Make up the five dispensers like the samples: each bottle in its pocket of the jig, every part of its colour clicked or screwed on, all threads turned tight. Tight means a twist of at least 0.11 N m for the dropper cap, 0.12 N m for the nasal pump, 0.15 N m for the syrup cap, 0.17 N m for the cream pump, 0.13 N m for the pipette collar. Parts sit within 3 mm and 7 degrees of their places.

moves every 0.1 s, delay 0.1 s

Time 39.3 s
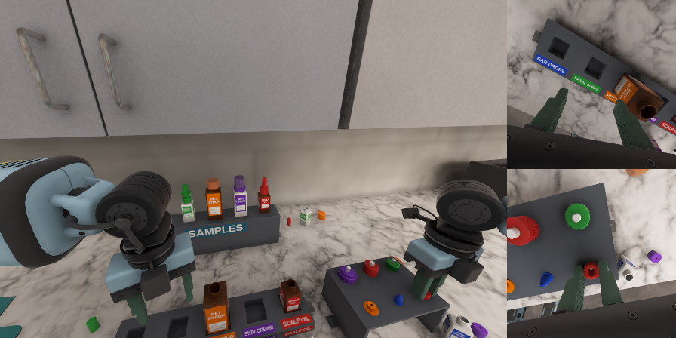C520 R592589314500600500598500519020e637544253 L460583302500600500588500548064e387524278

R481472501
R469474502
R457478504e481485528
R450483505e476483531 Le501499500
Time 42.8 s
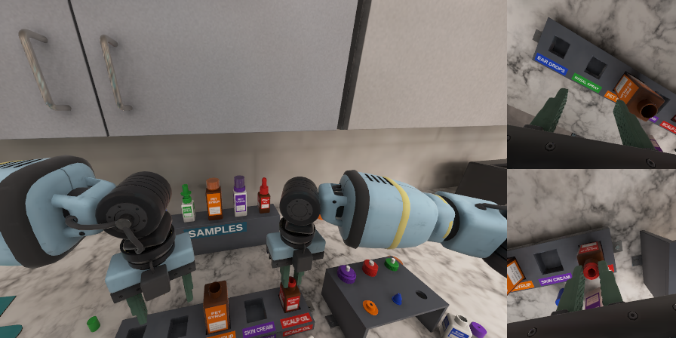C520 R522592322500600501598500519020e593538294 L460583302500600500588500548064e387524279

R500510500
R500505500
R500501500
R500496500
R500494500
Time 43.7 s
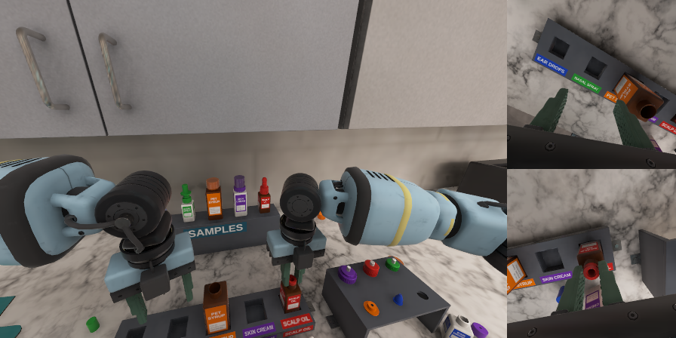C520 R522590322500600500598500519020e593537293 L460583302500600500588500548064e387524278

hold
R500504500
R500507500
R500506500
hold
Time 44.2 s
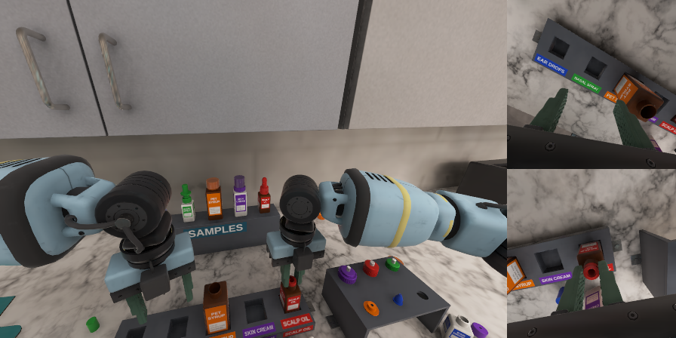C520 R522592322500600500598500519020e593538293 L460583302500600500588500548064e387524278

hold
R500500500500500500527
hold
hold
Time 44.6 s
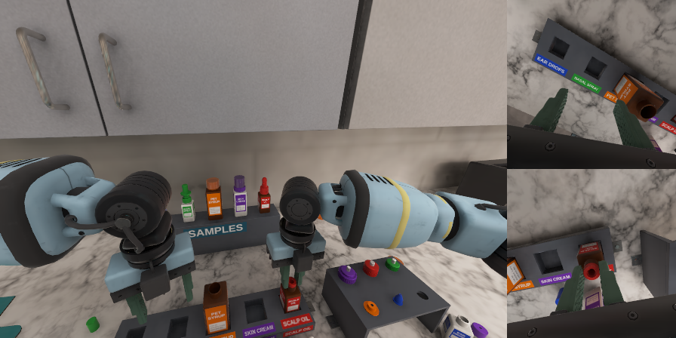C520 R522592322500600500598500519029e593538293 L460583302500600500588500548064e387524278

hold
R500499500
R501490500500498500500e501491498
R504481500500496500500
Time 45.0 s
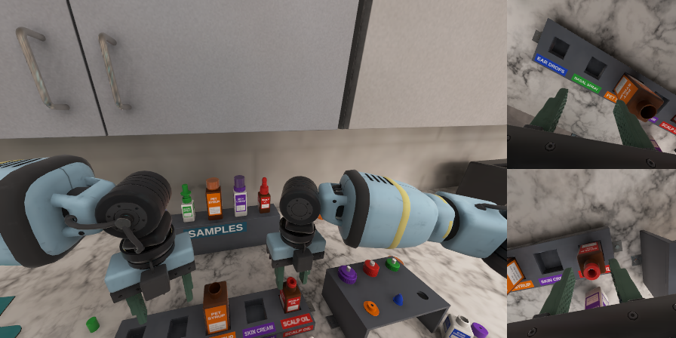C520 R522592322500600500598500519047e593538293 L460583302500600500588500548064e387524278

R512479502501490500500
R520483503500483500500
R528484504500474500500
R534484505500468500500
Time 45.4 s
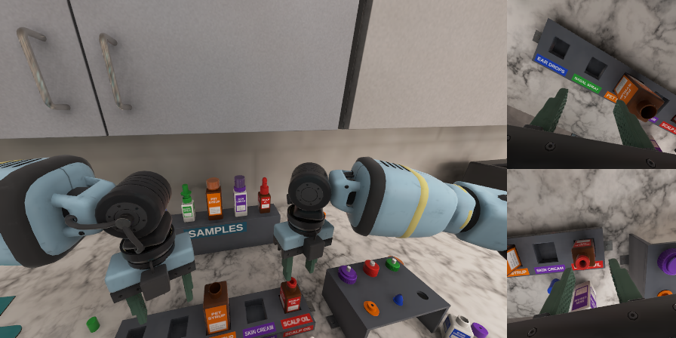C520 R527584323500600500594500533047e597535291 L460583302500600500588500548064e387524278

R538487505500465500500
R539490506500464499500e525501485
R539493506500464499500e523501485
R538496506500464500500e523503484
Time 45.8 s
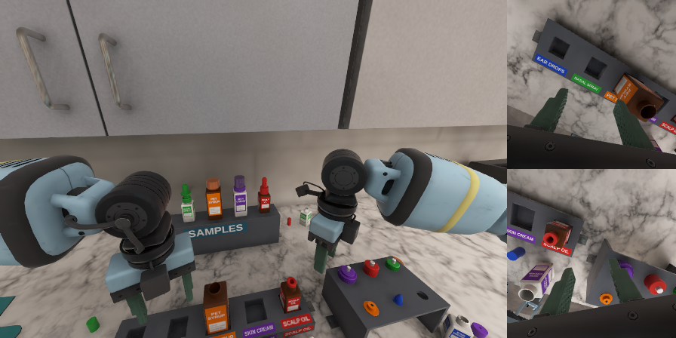C520 R543578324500600500566500575047e608535285 L460583302500600500588500548064e387524278

R538499505500464500500
R538499506500465499500
R536501506500466499500
R533501505500469500500
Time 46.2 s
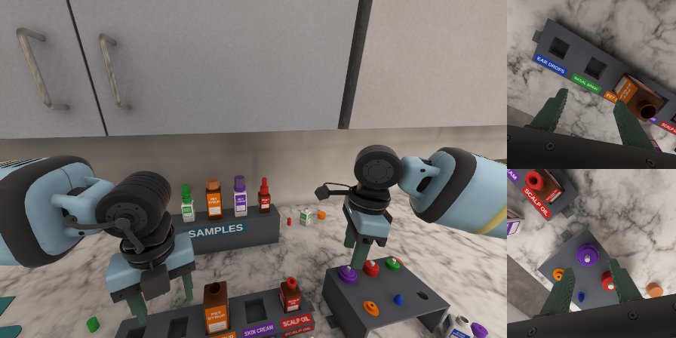C520 R560577327500600500520500598047e617537278 L460583302500600500588500548064e387524278

R525502503500476500500
R517502502500484499500
R509501502500491499500
R503500501
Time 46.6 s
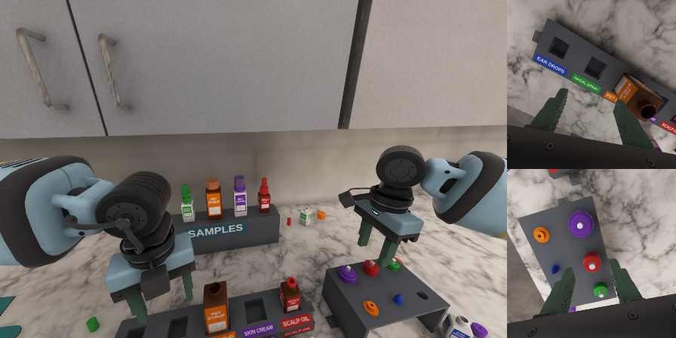C520 R571578328500600500484500599047e622540274 L460583302500600500588500548064e387524278

hold
hold
R501508500
R502518500e504503496
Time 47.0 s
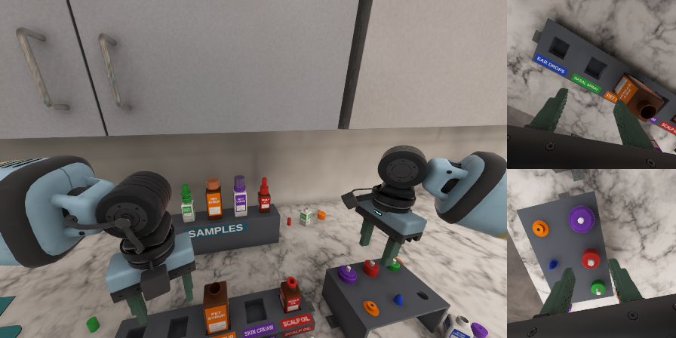C520 R572578328500600500481500598047e622540274 L460583302500600500588500548064e387524278

R502524499e504507497
R501523500500500501500e504508497
R500521500
R500513500
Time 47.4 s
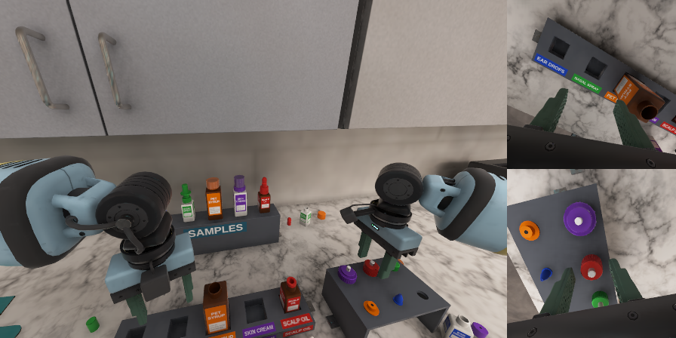C520 R573587328500600500481500598047e624543272 L460583302500600500588500548064e387524278

R500510499
hold
hold
hold
R500500500500500500478
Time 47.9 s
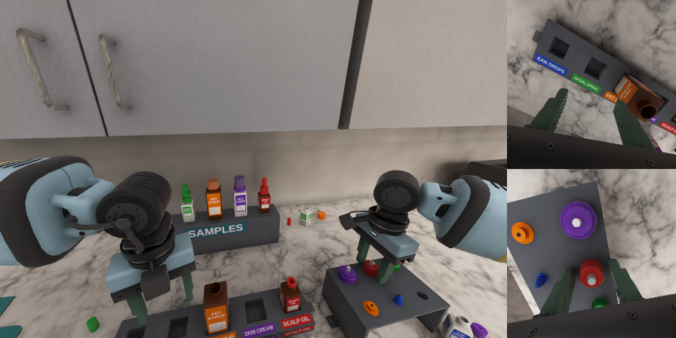C520 R573591328500600500481500598047e624545272 L460583302500600500588500548064e387524278

hold
hold
hold
R500493500
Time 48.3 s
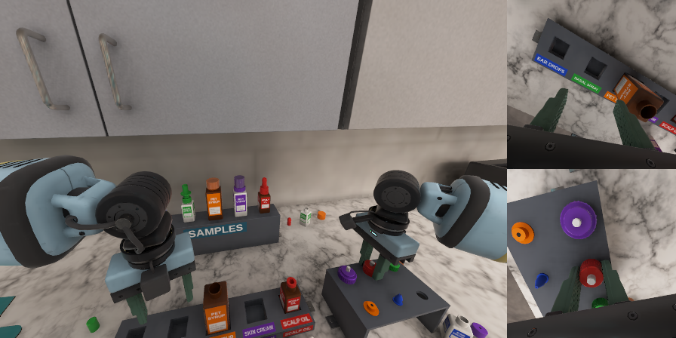C520 R573591328500600500481500598029e624545272 L460583302500600500588500548064e387524278

R500482500500500500496
R500469500
R500459500
R496457500500497499500
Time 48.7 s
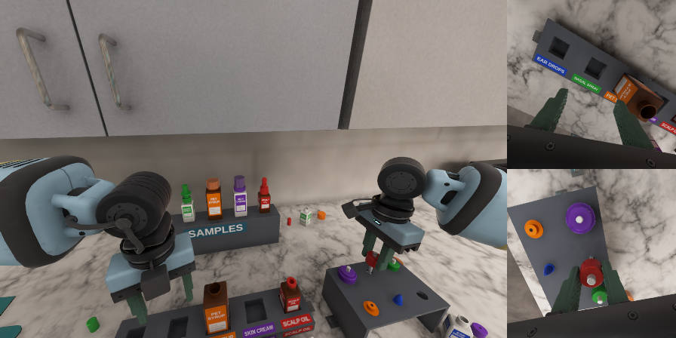C520 R573581328499600500481499598028e624542272 L460583302500600500588500548064e387524278

R491462499500492499500
R485469498500486500500e489483508
R479475497499480500500e486479507 Le500500500
R473482496499475500500e484481509
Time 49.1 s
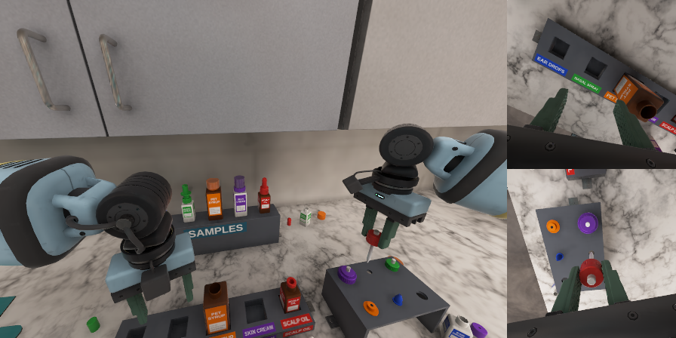C520 R568566328500600500466499594028e620535275 L460583302500600500588500548064e387524278

R469490496500472500500e483488511
R466495496501469500500e482491512
R465499495500467500500e481489511
R464502494500467500500e480492512
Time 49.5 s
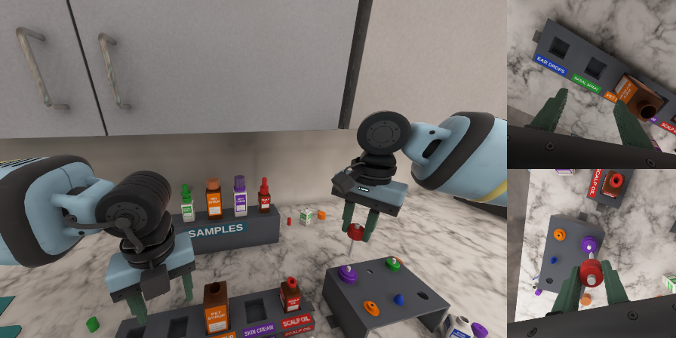C520 R552561325500600500425500566028e610527281 L460583302500600500588500548064e387523278

R463506495500467500500e479496513
R463510495500466500500
R464512495499466500500
R465512495500468501500
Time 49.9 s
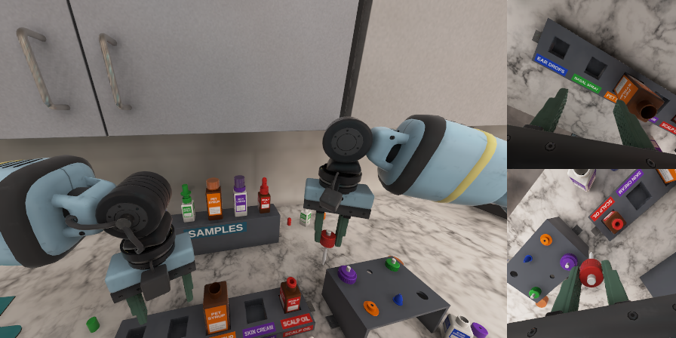C520 R538564324500600500404500527028e603527285 L460583302500600500588500548064e387524278

R468512495500471501500
R474510496500476500500e482503509
R481508498500482500500
R488504499500489500500
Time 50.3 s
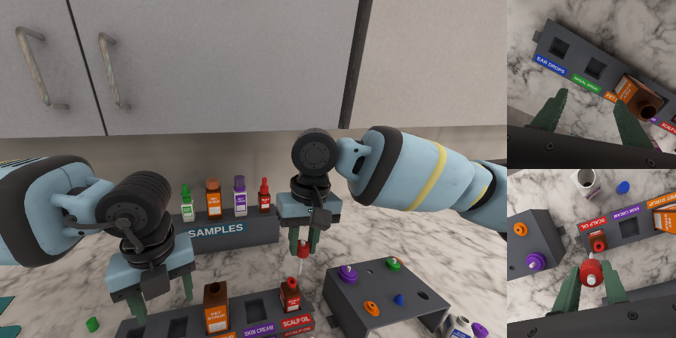C520 R525569322500600500401500485028e593529291 L460583302500600500588500548064e387523278

R495501499
hold
hold
hold
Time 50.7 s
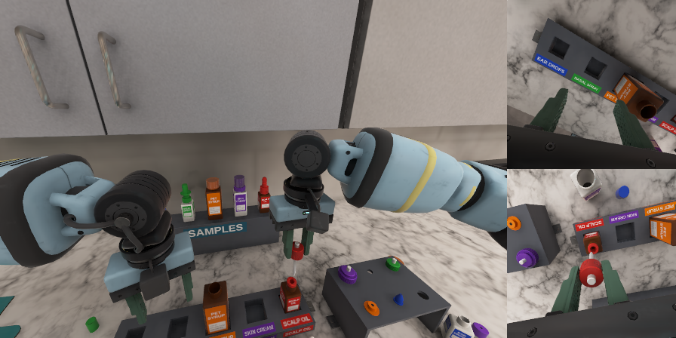C520 R523569322500600500402500481028e592529292 L460583302500600500588500548064e387523278

R499509500
R497518500
R498525500
R499527500
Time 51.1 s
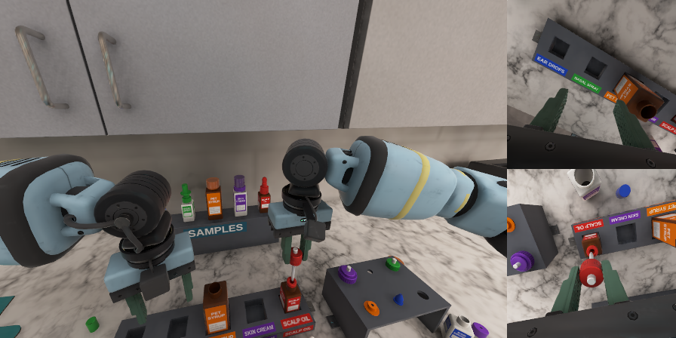C520 R522574322500600500402500481028e592532292 L460583302500600500588500548064e387523278

R500530500500500501500e504513501
R500530500
R500524500
R500518499
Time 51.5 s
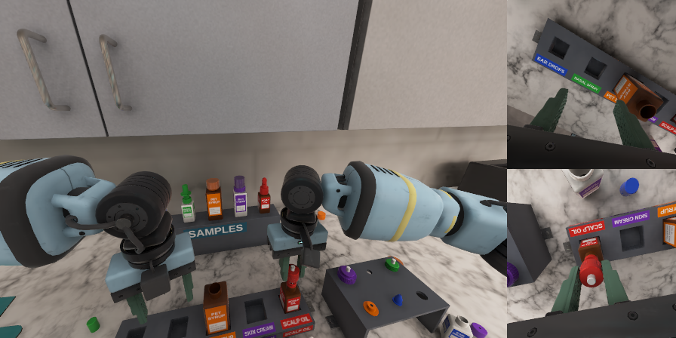C520 R523588322500600500402500481028e593538293 L460583302500600500588500548064e387524278

R499512500
R500510500
R500506500
hold
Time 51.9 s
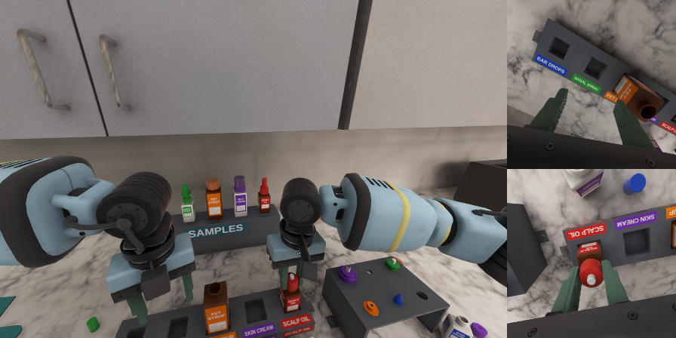C520 R522593322500600500402500481028e593542294 L460583302500600500588500548064e387524278

hold
R500502500500522500500
R500502500500545500500e499496500
R500502500500555500500
R500502500500556500500 L500500500
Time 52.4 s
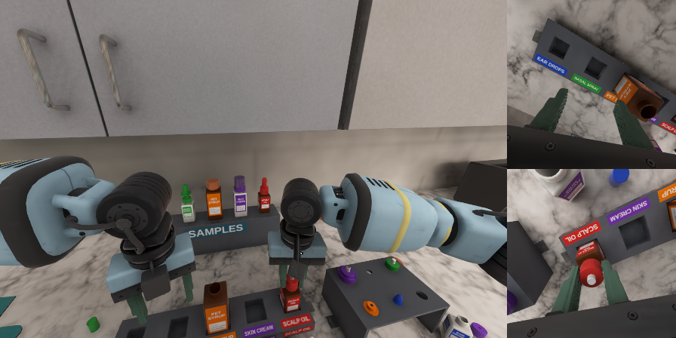C520 R522592322499600500401499513028e594541293 L460583302500600500588500548064e387524278

R499502501499556500500e498494500
R499502501499556500500
R499502501500556500500
R500502501500556500500
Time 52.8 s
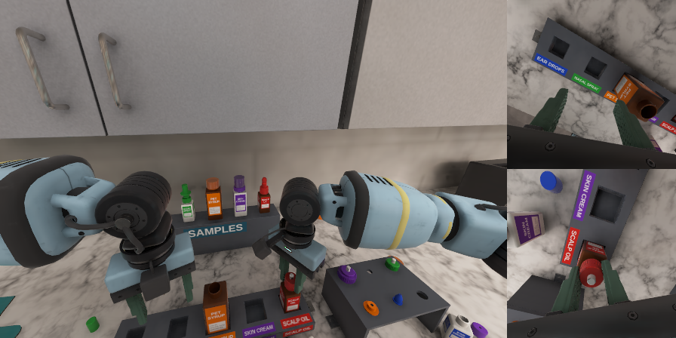C520 R522592322500600500450500587028e593538293 L460583302500600500588500548064e387523278

R500502501500556500500e500495499
R500502501500556500500
R500502501500556500500
R500502501500556500500e500494499
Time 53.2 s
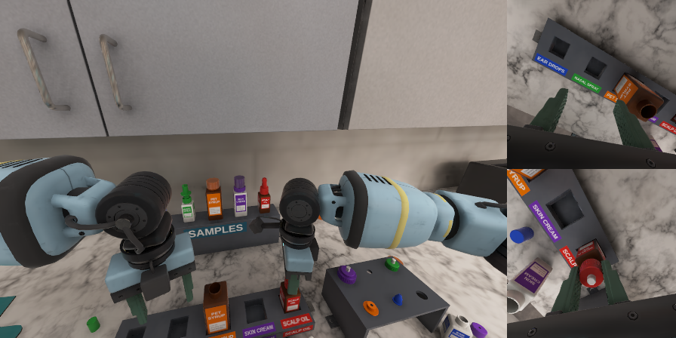C520 R522593322500600500520500598028e593537293 L460583302500600500588500548064e387524279

R500502501500556500500
R500502501501556500500
R501502501501556500500e499494499
R501502501500556500500
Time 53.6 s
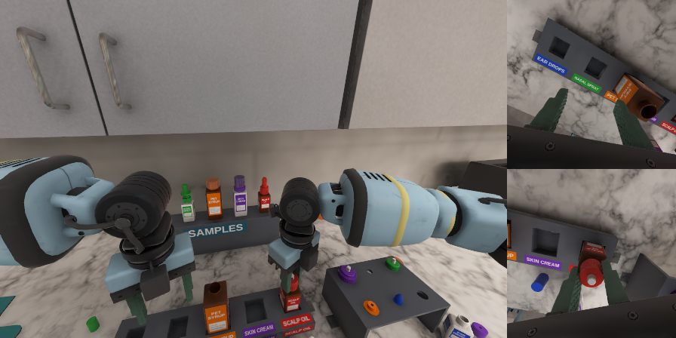C520 R522592322500600500590500544028e593534292 L460583302500600500588500548064e387523278

R501502501500556500500
R501502501500556500500e499493499
R501502501500556500500
R501502501500556499500
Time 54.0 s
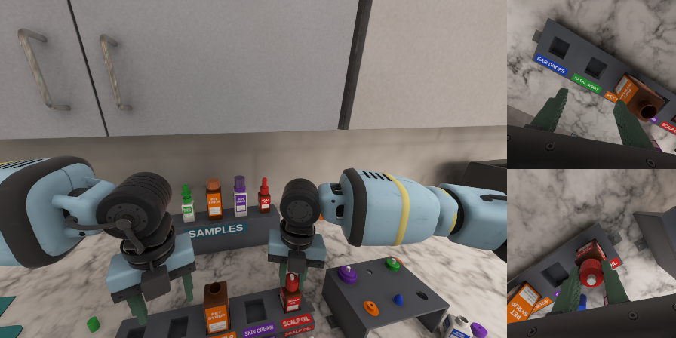C520 R522593322500600500596500473028e593532292 L460583302500600500588500548064e387524278

R501502501500555499500e500494498
R501502500500555500500
R501502500501556500500e499492498
R501502500500552499500
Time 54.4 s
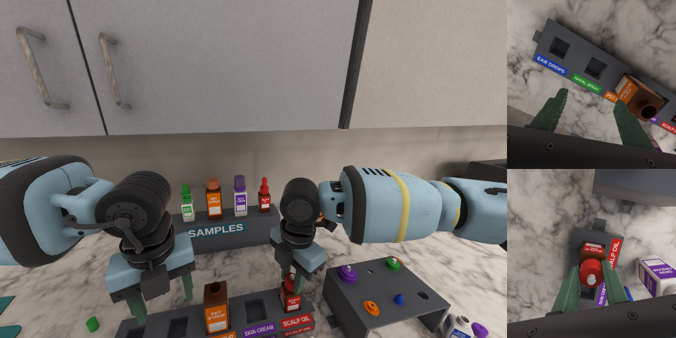C520 R523592322499600500546500411028e592529291 L460583302500600500588500548064e387523278

R501502500500533499500
hold
R501502500500502500500
hold
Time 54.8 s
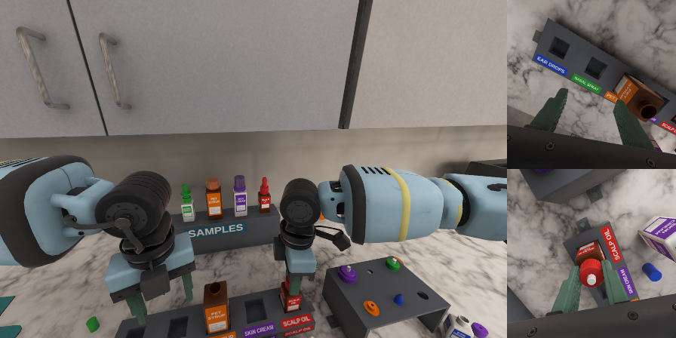C520 R523592322500600500498500400028e592527291 L460583302500600500588500548064e387523278

R501502500500500500512
hold
hold
hold
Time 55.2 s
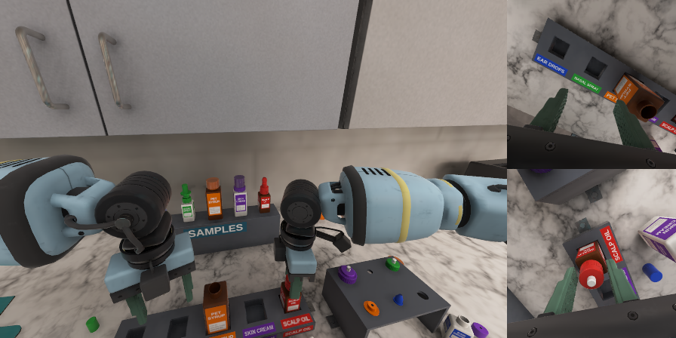C520 R523593322500600500498500400040e592527291 L460583302500600500588500548064e387523278

R500499500500496500500
R500499501500477500500e500500500
R500500501500457500500
R500500501500448500500
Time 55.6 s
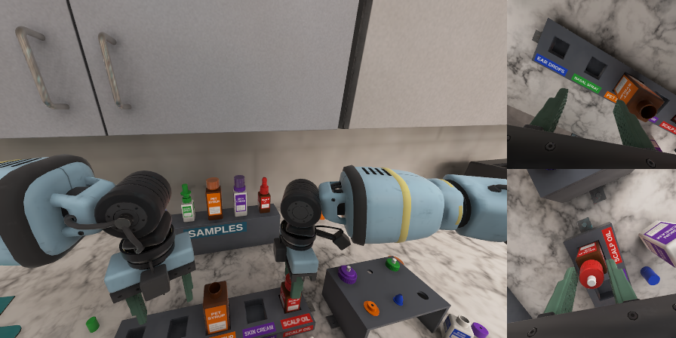C520 R523593322500600500512500401040e592528291 L460583302500600500588500548064e387523278

R500500500500446500500e501508502
R500500500500446500500
R499500500500445500500e501505501
R499500501500445500500
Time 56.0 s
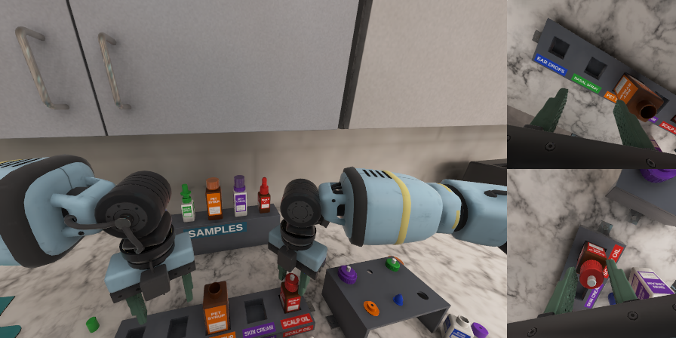C520 R523593322500600500579500438040e593531292 L460583302500600500588500548064e387523278

R499499501500446500500
R500500500499446500500e501506501
R500500500500445500500
R499500500500445500500
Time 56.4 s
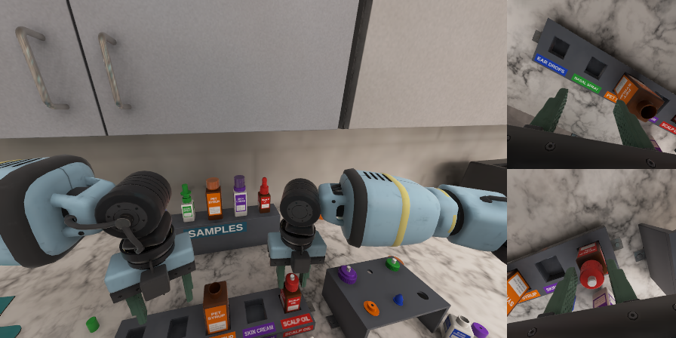C520 R523593322500600500599500514040e593534292 L460583302500600500588500548064e387523278

R499501499500446500500e500504501
R499500500500446500500
R500500500500445500500
R500500500500445500500e499504501
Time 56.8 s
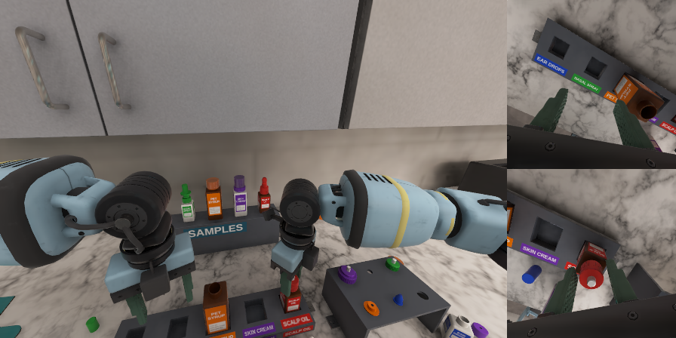C520 R522593322500600500558500582040e593536293 L460583302500600500588500548064e387523278

R500500500500446500500
R499499499500446500500
R500501499500445500500e499503501
R500500500500445500500
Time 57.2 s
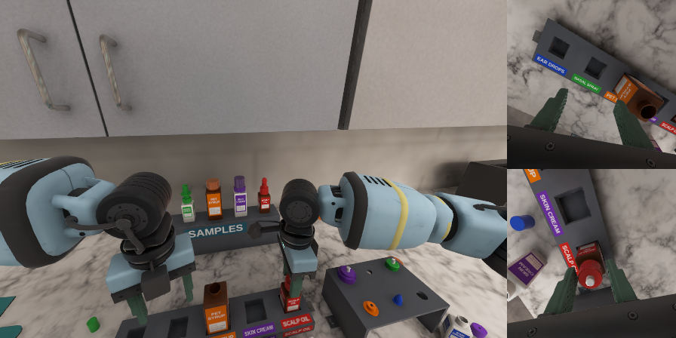C520 R522593322500600500481500598040e593539293 L460583302500600500588500548064e387524278

R500499500500446500500
R500500499500446500500
R500501500500445500500e501503500
R501500500500446500500
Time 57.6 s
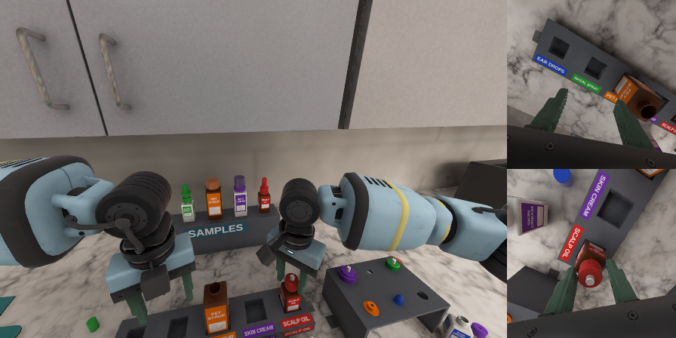C520 R522593322500600500416500554040e593541293 L460583302500600500588500548064e387523278

R501499500500446500500
R500500500500446500500e501503500
R500500500500445500500
R500500500500445500500
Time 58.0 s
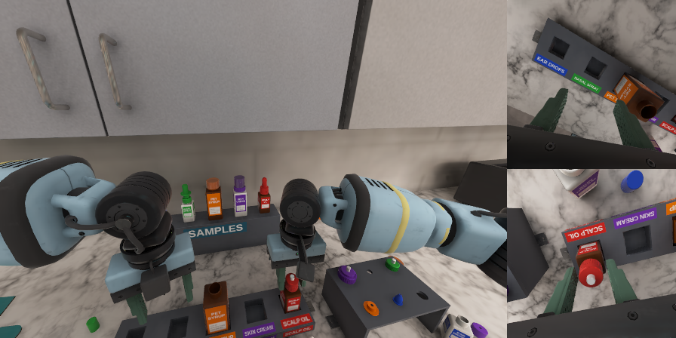C520 R523593322500600500403500476040e593542294 L460583302500600500588500548064e387524278

R500500500500449500500e501502500
R500500500500468500500
R500500500
R500500500500498500500
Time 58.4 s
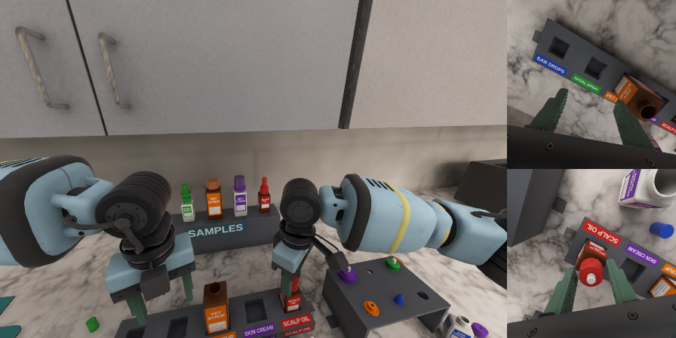C520 R523593322500600500439500421040e593542293 L460583302500600500588500548064e387523278

hold
hold
R500500500500501500485
hold
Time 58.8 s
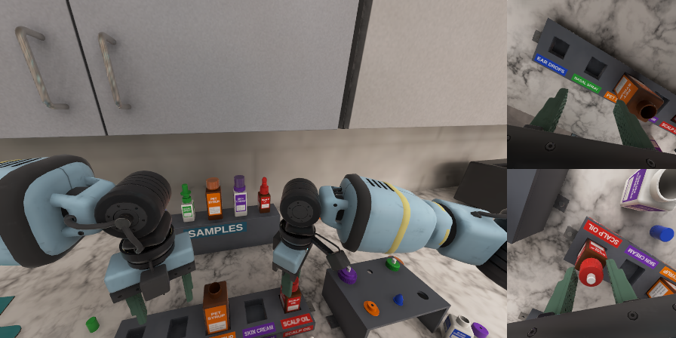C520 R523593322500600500441500420040e593542294 L460583302500600500588500548064e387523278

hold
hold
R500500500500503500500
R500501500500522500496
